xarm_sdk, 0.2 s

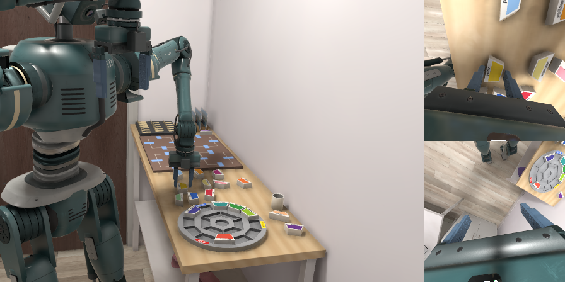R 336 -105 503, 0 0 -100, 0 100 0, 110. L 103 442 33, 0 -1 -100, 74 67 -1, 42. Base. Camera 940 -722 683, -50 81 -32, 83 55 7
right.set_servo_cartesian([336.2, -104.8, 503.3, -180.0, 0.0, 180.0])
right.set_gripper_position(850)
left.set_servo_cartesian([102.9, 442.0, 32.8, -179.5, 0.5, 131.9])
left.set_gripper_position(328)
base.move(0.0, 0.0, 0.0)

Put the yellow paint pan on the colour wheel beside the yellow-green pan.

right.set_servo_cartesian([336.5, -105.0, 503.5, -180.0, 0.0, 180.0])
left.set_servo_cartesian([102.9, 442.0, 25.8, -179.5, 0.5, 131.9])
